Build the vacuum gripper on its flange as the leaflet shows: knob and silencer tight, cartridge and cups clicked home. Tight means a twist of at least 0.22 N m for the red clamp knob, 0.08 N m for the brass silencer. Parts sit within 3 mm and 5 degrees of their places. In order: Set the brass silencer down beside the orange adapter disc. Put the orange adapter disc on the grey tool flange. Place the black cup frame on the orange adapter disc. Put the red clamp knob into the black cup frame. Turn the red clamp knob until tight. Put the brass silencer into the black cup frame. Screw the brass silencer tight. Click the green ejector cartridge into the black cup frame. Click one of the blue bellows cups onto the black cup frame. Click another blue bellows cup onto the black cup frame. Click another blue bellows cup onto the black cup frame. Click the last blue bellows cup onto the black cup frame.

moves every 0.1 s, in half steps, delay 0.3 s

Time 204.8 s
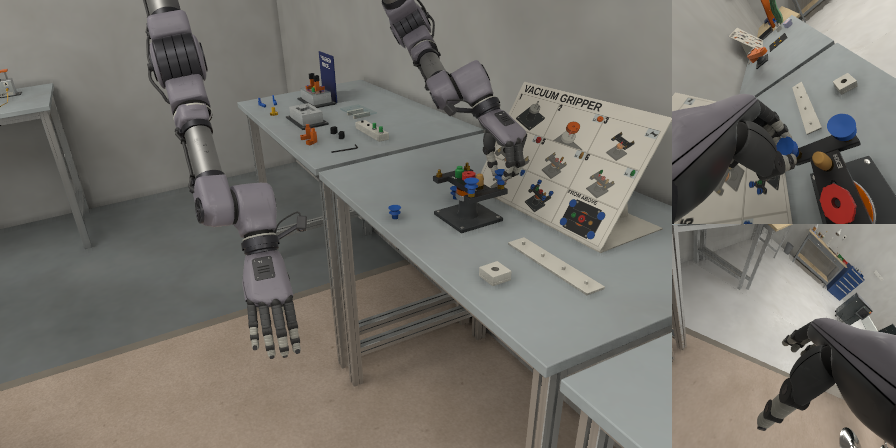C527 R466649442500600500522500402096t515488623i526605624m505606625r484606622l460602603e424546515 L586627540503600497446504584017t515470624i522437625m505438625r488457556l472460551e549557637

L499510503t501484496i499508498
Lt502482494i499509497m500507497
L500500500500500500500m500508497
hold
hold
hold
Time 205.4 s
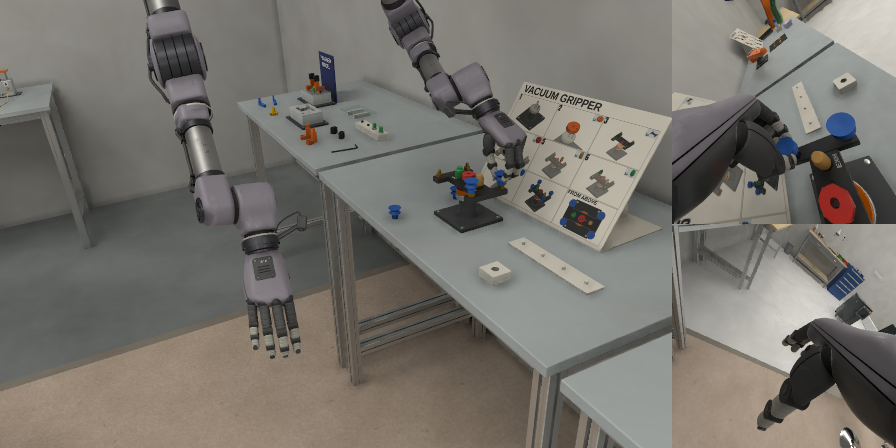C527 R466649442500600500522500402096t515488623i526605624m505606625r484606622l460602603e424546515 L586627539503600497446504584017t515469624i522437625m505439624r488457556l472460551e549557637

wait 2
L500500500502502499500t501487496i500507498m500506498
L500500500502504499500t500495499i500502499m500502499
Lt500501500i500499500m500499500
hold
Lt500501500m500499500
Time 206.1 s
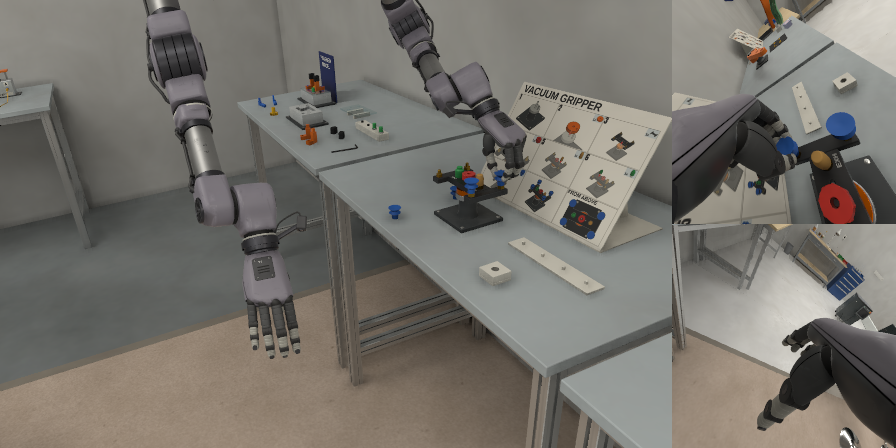C527 R466649442500600500522500402096t515488623i526605624m505606625r484606622l460602603e424546515 L586627540503600497446504584017t515469624i522437625m505439625r488457556l472460551e549557637

Lt500501500i500499500m500499500
Lt500503500i500497500m500497500
Lt500507500i501492500m500490500r500501503l500501502
Lt500511500i501489500m500487500r500502506l501502505
Lt500512500i501489500m500487500r500503507l501502506
L500494500t500511500i501490500m500490500r500502506l500501505
L500484500t500506500r500501504l500500504
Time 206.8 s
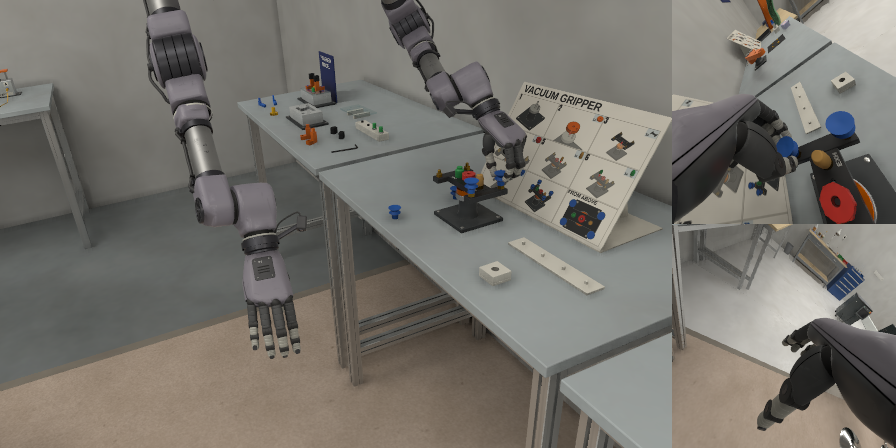C527 R466649442500600500522500402096t515488623i526605624m505606625r484606622l460602603e424546515 L586627540503600497448504585031t515476624i523430625m505431625r488458558l472461552e549557637

L499470503498498501500
L497464508496494497500
L491470519491484491500r500500501
L484482532485472483500
L476494547476456478500
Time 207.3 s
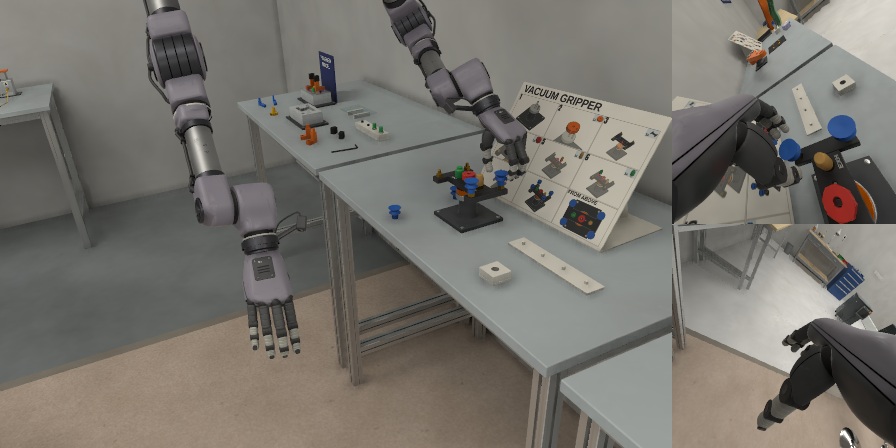C527 R466649442500600500522500402096t515488623i526605624m505606625r484606622l460602603e424546515 L586623540503600497447505584054t515488624i524418625m505419625r489460565l473462559e552554639

L470502558470444474500
L465504567470438479500
L463504568472434487500
L465502572476430496500
L465504572479428503500
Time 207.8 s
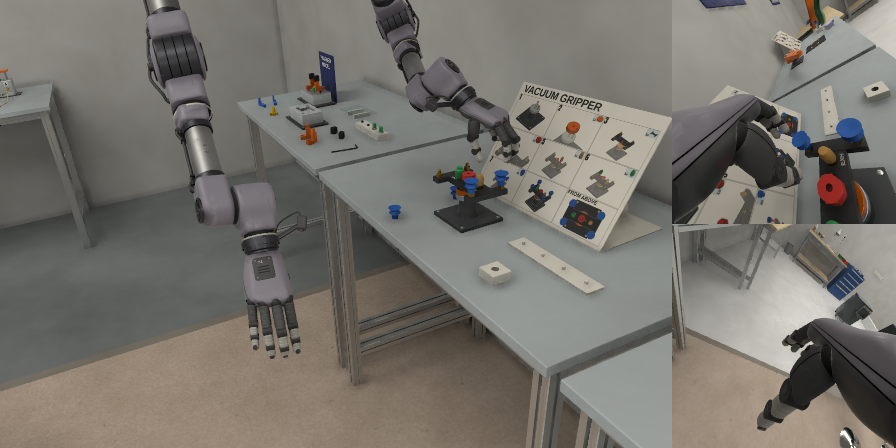C527 R465649442500600500522500402096t515488623i526605624m505606625r484606622l460602603e424546515 L582620550523596484424528559055t515488624i524418625m505418625r489460566l473462559e533556649

L469510570482432508500
L469520570483430510500
L471532565486436509500
L474546554488444508500
L482560542493458510500
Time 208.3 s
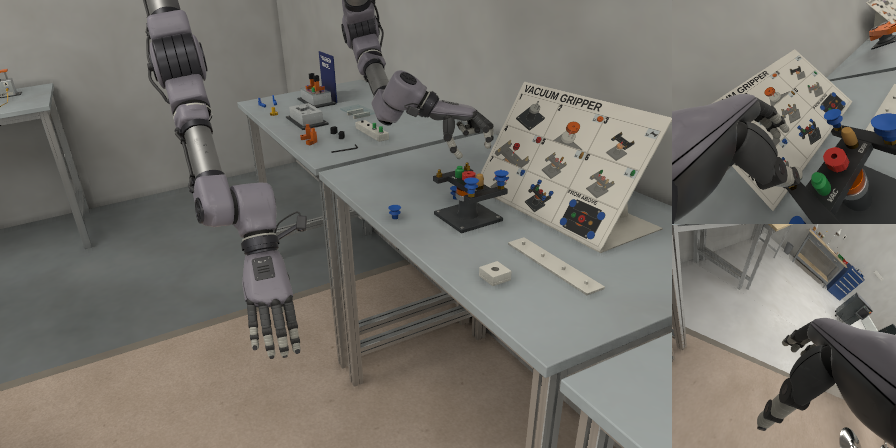C527 R466649442500600500522500402096t515488623i526605624m505606625r484606622l460602603e424546515 L574621568534593483406534499055t515488624i524418625m505418625r489460566l473462559e512559650

L489572527499472516500
L497576512505486524500
L504570503511494532500
L506558499514498535500
L505546497512500534500
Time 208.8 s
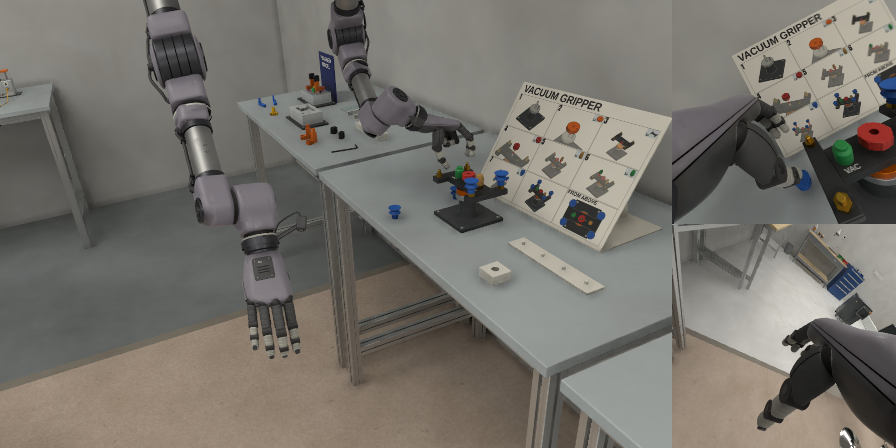C527 R465649442500600500522500402096t515488623i526605624m505606625r484606622l460602603e424546515 L569635580529595489411523461055t515488624i524418625m505418625r489460566l473462559e508563644

L504532498508500527500
L503520501506500517500
L500508500504500509500
hold
hold
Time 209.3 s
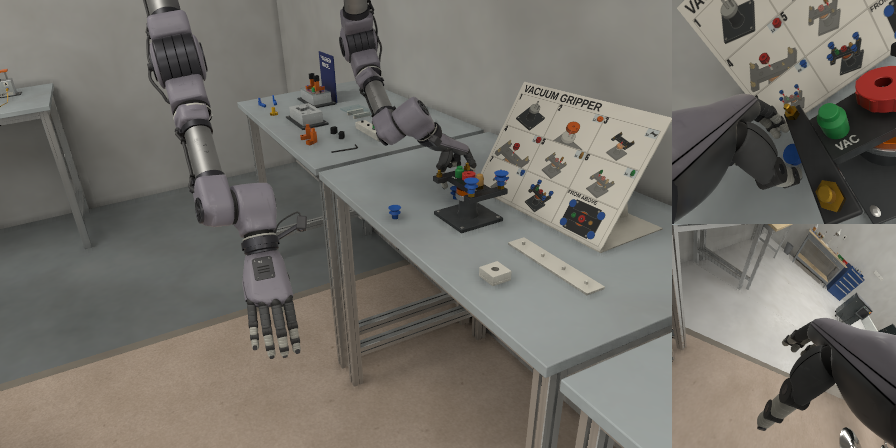C527 R466649442500600500522500402096t515488623i526605624m505606625r484606622l460602603e424546515 L570647580504600498408503461055t515488624i524418625m505418625r489460566l473462559e515565639

L500500500
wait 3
L500508500t500496500i500503500m500503500
L501514502t500493500i499507500m500506500
L498520501t500490500i499510500m500509500
L499522503501502502500t500489500i499511500m500510500
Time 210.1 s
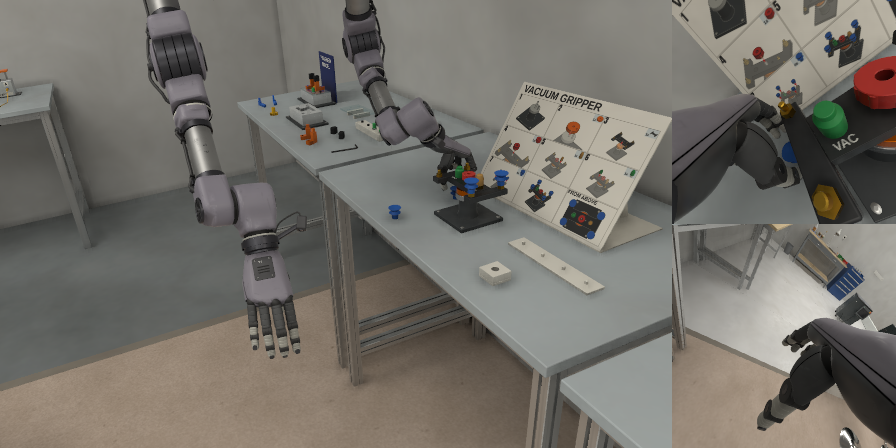C527 R466649442500600500522500402096t515488623i526605624m505606625r484606622l460602603e424546515 L570649580500600500408500461054t515487624i524419625m505419625r489460566l473462559e516566638

L500516500t500490500i499511500m500511500
L502510499500500500500t500491500i499510500m500511500
Lt500493500i500504500m500504500
Lt500498500i500503500m500504500
Lt500496499i500503499m500502499r500500499
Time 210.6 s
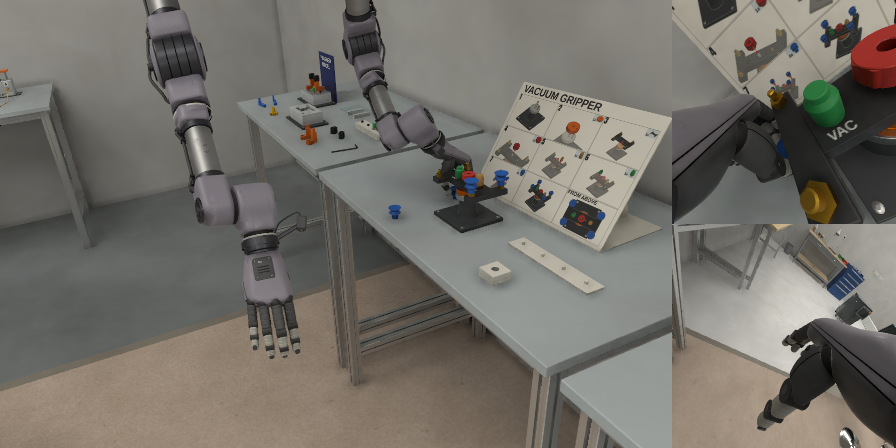C527 R466649442500600500522500402096t515488623i526605624m505606625r484606622l460602603e424546515 L570653580500600500408500462023t515472624i522435625m505435625r489460566l473462559e516567636

Lm500503499r500500498l500500498
Lt501493498i500505499m500504499r500500497
Ll500500497
Lr500499498
hold
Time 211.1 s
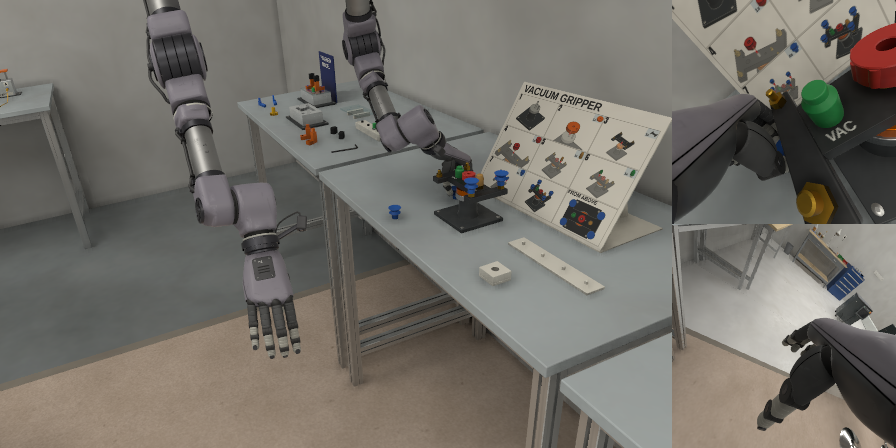C527 R466649442500600500522500402096t515488623i526605624m505606625r484606622l460602603e424546515 L570653580500600500408500462020t515471624i522436625m505436625r489460565l473462558e516567636

Lt501493499i500505499m500504499r500499498
Lt501492498i500506498m500505498l500499499
L498494501t501490498r500500498l500499498
L498484501
L500468500t501488496i500506498m500505498r500500498
L501452497500502500500
